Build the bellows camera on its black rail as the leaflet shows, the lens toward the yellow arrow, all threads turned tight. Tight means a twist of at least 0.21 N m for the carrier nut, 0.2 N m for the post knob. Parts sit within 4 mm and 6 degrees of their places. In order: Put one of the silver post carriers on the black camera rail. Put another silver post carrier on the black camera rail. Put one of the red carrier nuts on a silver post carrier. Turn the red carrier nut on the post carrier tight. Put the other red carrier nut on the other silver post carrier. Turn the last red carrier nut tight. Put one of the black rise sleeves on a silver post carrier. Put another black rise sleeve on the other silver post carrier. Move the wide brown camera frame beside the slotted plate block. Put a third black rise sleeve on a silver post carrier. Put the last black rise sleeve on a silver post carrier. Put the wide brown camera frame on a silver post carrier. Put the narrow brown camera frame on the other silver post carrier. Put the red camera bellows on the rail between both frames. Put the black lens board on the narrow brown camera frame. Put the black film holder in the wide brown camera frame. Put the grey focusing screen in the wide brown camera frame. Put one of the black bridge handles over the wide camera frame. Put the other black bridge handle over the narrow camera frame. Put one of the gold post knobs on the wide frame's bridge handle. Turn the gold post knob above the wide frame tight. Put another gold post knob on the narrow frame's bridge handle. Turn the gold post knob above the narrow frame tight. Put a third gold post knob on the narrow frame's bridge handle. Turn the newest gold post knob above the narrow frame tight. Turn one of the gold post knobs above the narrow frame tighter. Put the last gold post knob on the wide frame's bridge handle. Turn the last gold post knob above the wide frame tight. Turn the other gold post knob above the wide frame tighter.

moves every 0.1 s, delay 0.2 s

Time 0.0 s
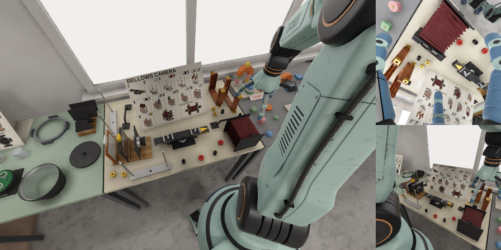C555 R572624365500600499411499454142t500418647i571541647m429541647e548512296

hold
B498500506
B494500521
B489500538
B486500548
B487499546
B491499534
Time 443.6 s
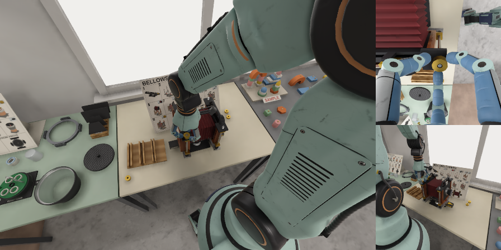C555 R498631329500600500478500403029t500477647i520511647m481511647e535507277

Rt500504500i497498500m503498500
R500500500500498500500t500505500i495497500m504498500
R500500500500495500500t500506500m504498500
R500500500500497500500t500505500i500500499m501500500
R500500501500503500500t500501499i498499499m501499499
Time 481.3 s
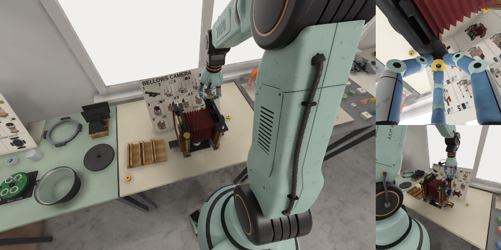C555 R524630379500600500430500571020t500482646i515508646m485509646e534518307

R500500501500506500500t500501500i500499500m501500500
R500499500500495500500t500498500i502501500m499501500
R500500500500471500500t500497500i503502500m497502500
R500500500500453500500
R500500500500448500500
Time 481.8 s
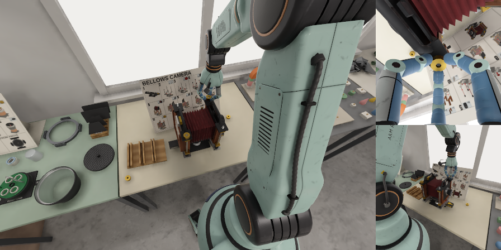C555 R523630379500600500430500571023t500480647i517509647m483510647e534518307

R500500500500447499500t500499500i501501500m499501500
R500500500501447499500
R500500500501459500500t500499500m499500500
R500500500500481500500
hold
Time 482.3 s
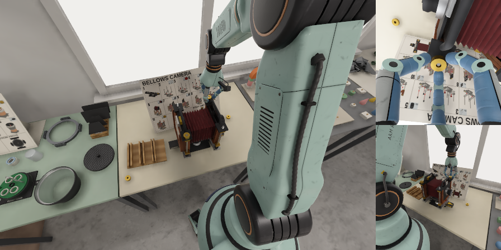C555 R523630379500600501403500476029t500478647i520511647m481512646e534518307

hold
hold
hold
R500501499
hold
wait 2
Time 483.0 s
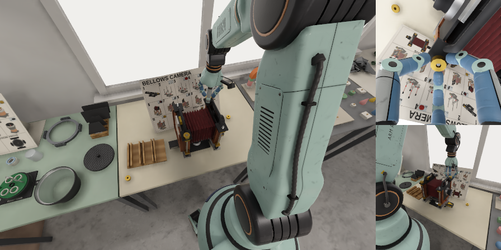C555 R523631379500600500405500467029t500477647i520511647m480511646e534518307

R500500500500497500500t500505500i495498500m504498500
R500500500500495500500
R500500500500498500500t500505500i495497500m504498500
R500500500500506500500t500501500i498498500m500499500
R500500500500524500500t500505498i494496497m506496497
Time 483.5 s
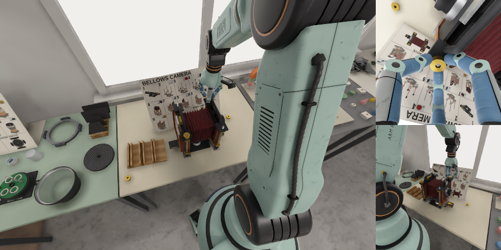C555 R523631379500600500407500464023t500481647i516510647m483510647e534518307

R500500500500541500500t500510496i487493493m512493494
R500500500500548501500t500513494i483491490m517490491
R500500500500549501500t500513494m516490491
R500500500500550501500i484492491m515490491
R500500500499547500500
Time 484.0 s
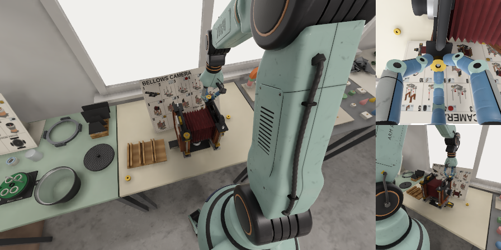C555 R523631379500600501403499524020t500482647i515508646m484510646e534518307

R500499500499530500500
hold
hold
hold
hold
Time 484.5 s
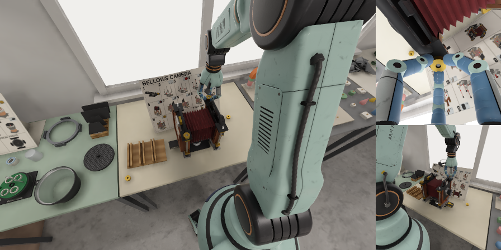C555 R523631379500600500430500571020t500482646i515508646m485510646e534518307

hold
Rt500512494m514489492
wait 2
R500499500501505500500t500508497i489495495m509493495
Rt500502499i497499499m502498499
R500499500500483500500t500499500i501501500m499501500
R501499500500459500500t500497500i503502500m497502500
R501500500500449500500t500497500
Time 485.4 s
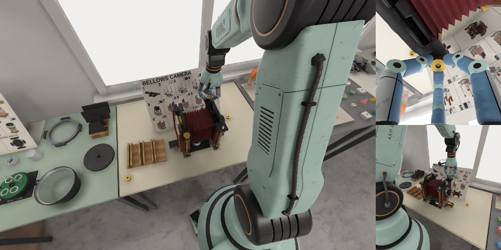C555 R523631379500600501433500574021t500482647i515509647m484510646e534518307

R500500500500448499500
R500500500500447499500t500498500i502501500
R500500500500451499500
R500500500500470500500
R500500500500490500500
